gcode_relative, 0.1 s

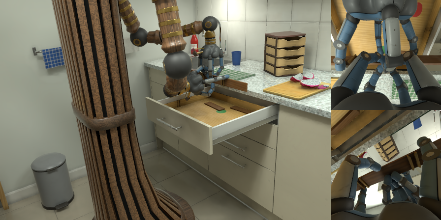R 539 -1 985, 100 1 0, 0 26 96, 43, tips 0 -31 163, 116 -1 177, 0 31 163, -116 0 177. L 539 9 1000, 0 0 -100, -72 69 0, 10, tips 0 15 174, 13 2 173, -2 -15 174, -15 -2 173. Base. Camera -485 -1205 1413, 47 81 -35, 85 -53 -8

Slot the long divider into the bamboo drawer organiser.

T1 G91 G1 X0.0 Y0.0 Z0.0 A0.0 B0.0 C0.0 S28.1
T2 G91 G1 X0.0 Y0.0 Z0.0 A0.0 B0.0 C0.0 S0.0
T2 M100 (index) 0.0 -1.5 -0.8
T2 M100 (ring) 0.9 1.0 -0.6
